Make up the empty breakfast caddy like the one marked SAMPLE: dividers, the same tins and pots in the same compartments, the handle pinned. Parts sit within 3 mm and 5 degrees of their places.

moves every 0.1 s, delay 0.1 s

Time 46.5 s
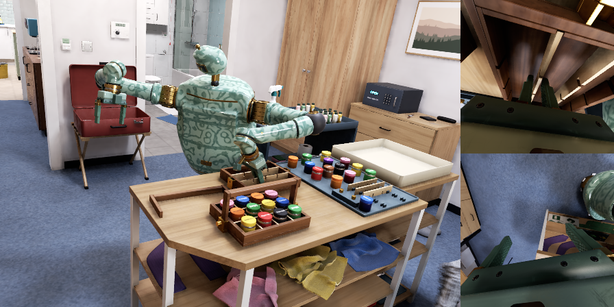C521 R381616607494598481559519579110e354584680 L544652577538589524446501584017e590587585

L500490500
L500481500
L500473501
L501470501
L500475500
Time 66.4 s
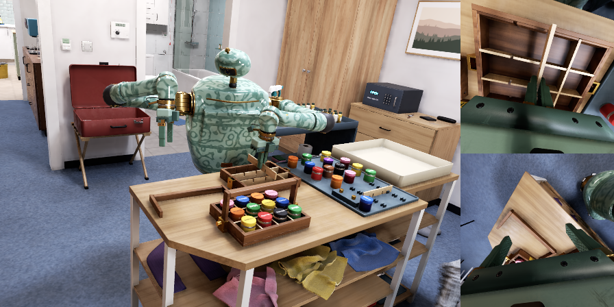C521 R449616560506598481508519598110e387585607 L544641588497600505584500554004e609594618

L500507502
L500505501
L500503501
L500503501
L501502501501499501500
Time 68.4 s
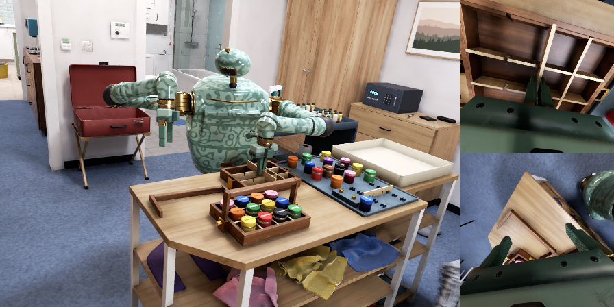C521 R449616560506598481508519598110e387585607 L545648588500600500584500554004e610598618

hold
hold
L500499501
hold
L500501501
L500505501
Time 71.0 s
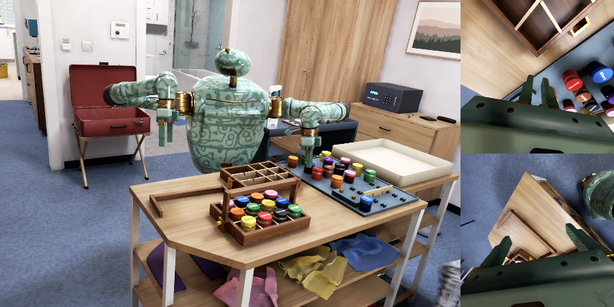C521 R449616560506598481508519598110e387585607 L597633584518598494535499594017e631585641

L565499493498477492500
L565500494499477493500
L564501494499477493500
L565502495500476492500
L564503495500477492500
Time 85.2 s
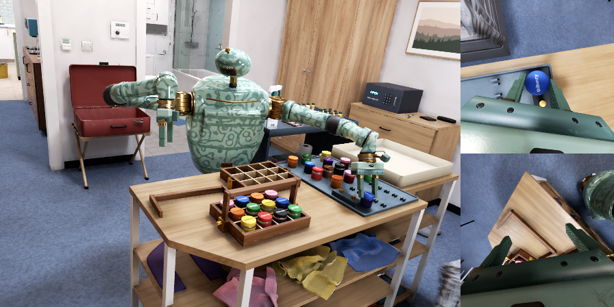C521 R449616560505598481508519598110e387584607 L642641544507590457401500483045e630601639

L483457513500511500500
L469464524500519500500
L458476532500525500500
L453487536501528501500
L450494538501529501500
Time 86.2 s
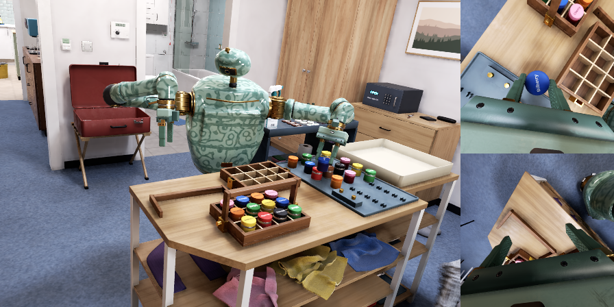C521 R449616560506598481508518598110e387584607 L600622574473590465422501563045e639595656

L451502541501530500500e501499502
L451504541501530501500
L452507540500529501500
L456512537500527501500
L466519529501522501500
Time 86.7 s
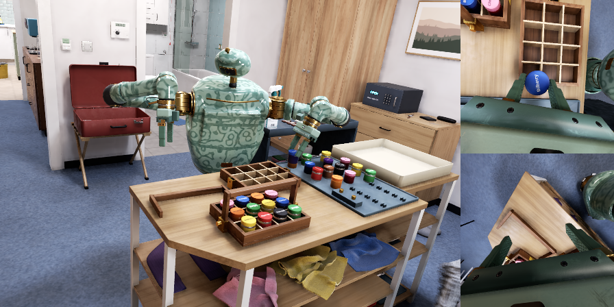C521 R449616560506598481508519598110e387584607 L574625594460590484465501594045e639596656

L477525520501514501500
L488524511500507501500
L496517504
L500509501
hold
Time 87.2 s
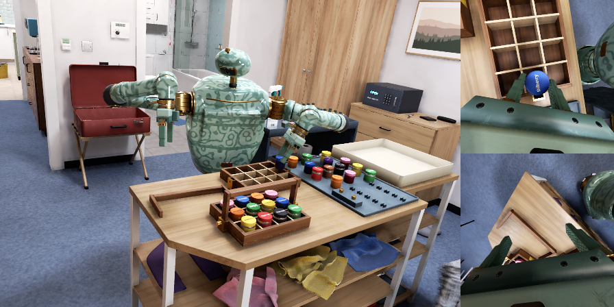C521 R449616560506598481508519598110e387584607 L565636600457590492482500598045e639602655

hold
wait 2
L497508500500501499500
L495518500500501498500
L496520500
L498518501
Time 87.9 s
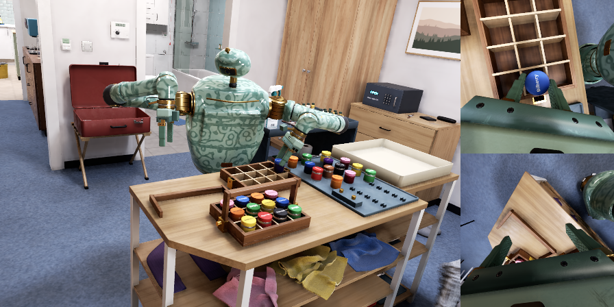C521 R449616560506598481508519598110e387584607 L564640600458591493483500599045e638604654

L500512501
L500506501500500500510
L500502500500500500507
hold
hold
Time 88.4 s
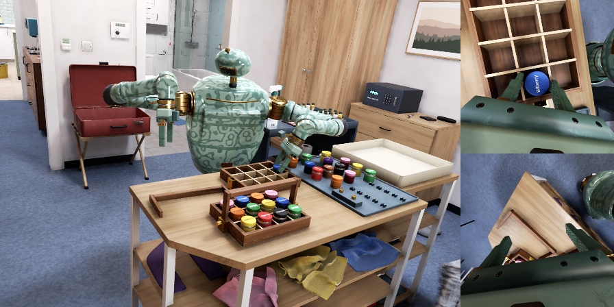C521 R449616560506598481508519598110e387584607 L564646600458591493483500599052e638607654

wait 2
R500497501 L500497501
R500490502e500494501 L500490501e499492501
R499481502499500500500e501488502 L500482501e497485503
R499474502e502481503 L500475502499500499500e496480504
R499473502e503478502 L499473502e496479504
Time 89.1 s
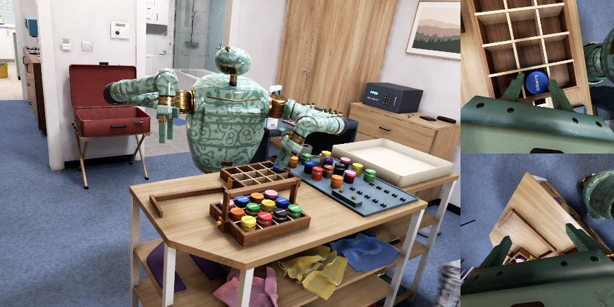C521 R449611560506598481508519598110e388582607 L564642600458591493483500599052e637603654

R500476500e503479502 L500476500e496479503
R501480499e502480502 L500480500e496481504
R500479500e502479503 L500480500e496480504
R500479501e502479503 L500479500e496479504
R500481500e502480503 L500481500e496481504
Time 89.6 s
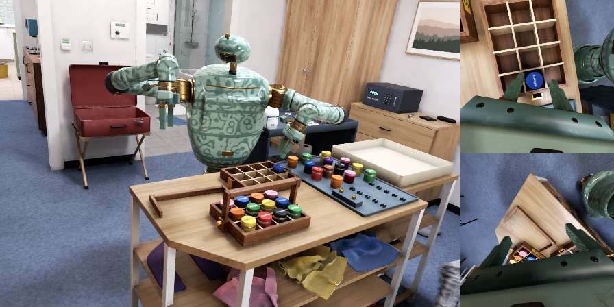C521 R449598560506598480508519598110e389570609 L564629600459591492483501599052e635592656

R500488499e502484502 L500488500501500500500e496486504
R500496499501500500500 L500496500e498493501
hold
hold
hold
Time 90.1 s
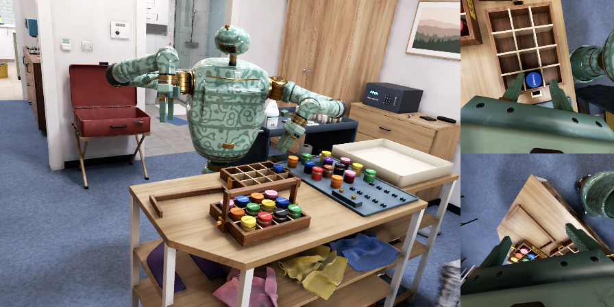C521 R449594560505598482508518598110e390564609 L564624600459591493483500599052e633586657

hold
L511501502500500499500
L524503501500501497500
L537505502500502495500
L547507503501503493500
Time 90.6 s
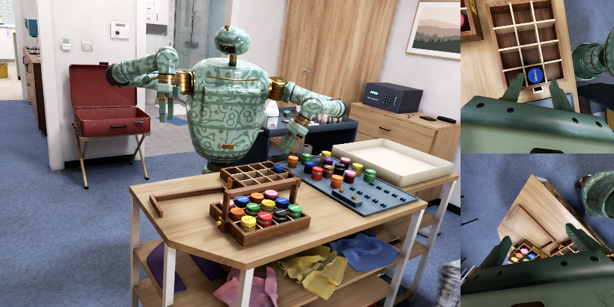C521 R449593560506598481508518598110e390564609 L569624600461592493484500599052e635585660

L555508504501503491500
L560508504501503491508
L563509503501504490500
L563509503501504490500
L562509503500504490500
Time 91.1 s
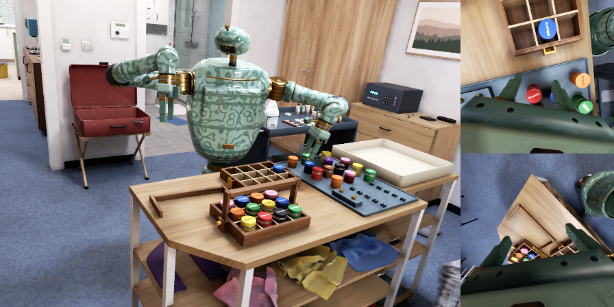C521 R449593560506598481508518598110e390564609 L598629603474597497490500599060e639583671

L562509503500504490500
L562510504500503490500
L560510503500503490500
L554510502500503491500
L545509502500503493500
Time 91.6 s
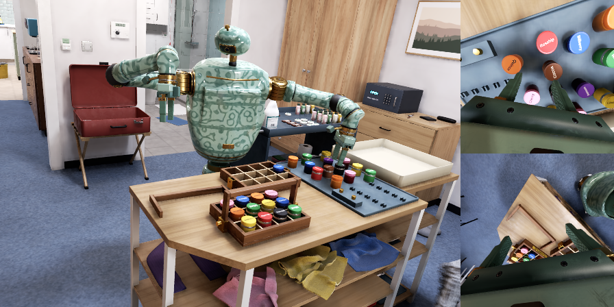C521 R449593560506598481508518598110e390564609 L631634606491600500497500600060e641583678

L532506502499502494500
L521503501
L510501500
L503500500500500499500
hold
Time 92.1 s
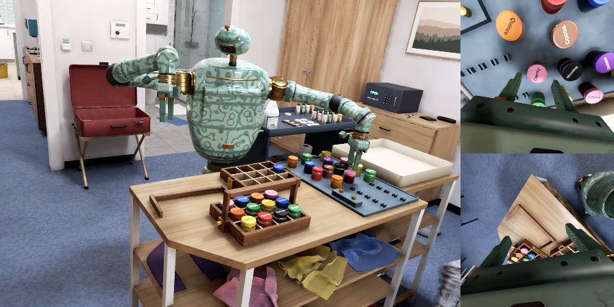C521 R449593560506598481508518598110e390564609 L647637608499600500500500600060e641584679

hold
hold
L499510500
L498520500500501499500
L499522500
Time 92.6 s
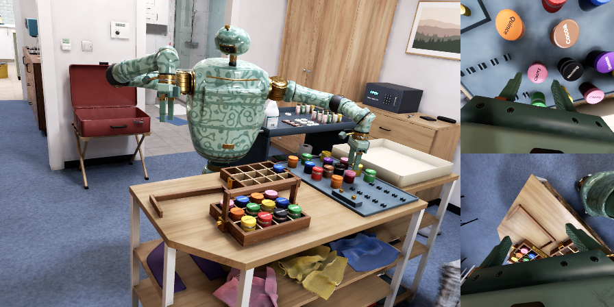C521 R449593560506598481508518598110e390564609 L647639607500600500500500600060e641584679

L499518500
L499513501
L500507501499500500476
hold
hold
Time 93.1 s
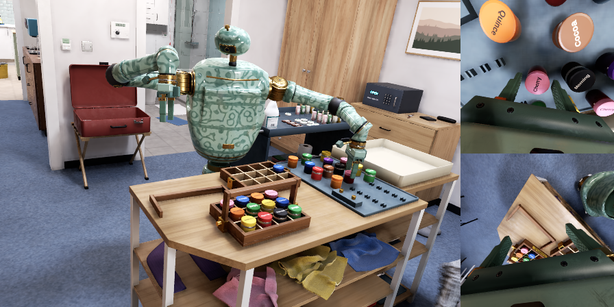C521 R449593560506598481508518598110e390564609 L647648607500600500501500600052e640587679

hold
L499497500
L499488500
L499475500
L497461500500499500500
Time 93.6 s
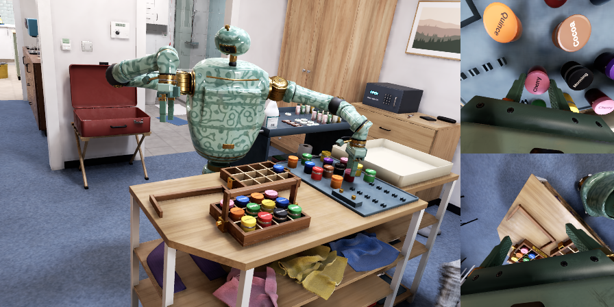C521 R449593560505598481508518598110e390564609 L646645607500600499500501600045e640587679

L490453499
L471458497501496500500
R500500500 L452469495501494500500
L441482494500493500500
L437491493500492501500e495494479
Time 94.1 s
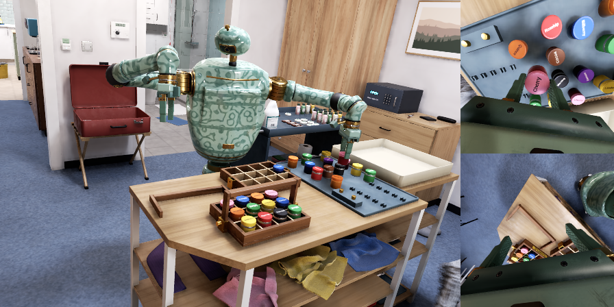C521 R449593560505598481508518598110e390564609 L632625605501600499494501600045e641581677

L435496493500492501500
L434497493500492500500
L434497493500492500500
L435497493500492501500
L435498493500492501500
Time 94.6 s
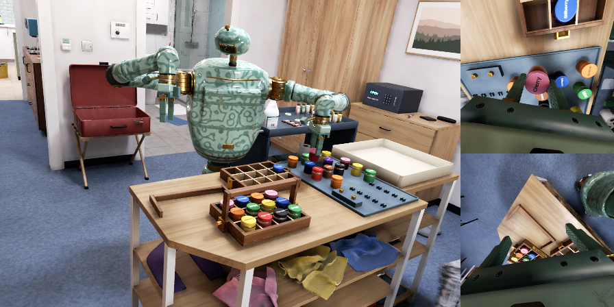C521 R449593560505598481508518598110e390564609 L597623600501600499479501598045e636578662

L435499494500492501500
L435500494500492501500
L436501493500492501500
L435501493500492501500
L435502494500492501500
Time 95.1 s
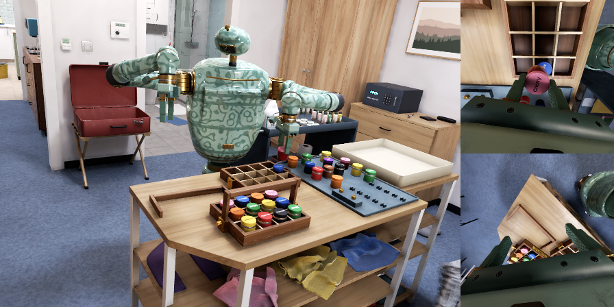C521 R449593560505598481508518598110e390564609 L563623595501600500464500593045e622575639

L436502494499492500500e453498466
L436503493499492500500
L435506493499492501500
L438510494500493501500
L450517495500494501500
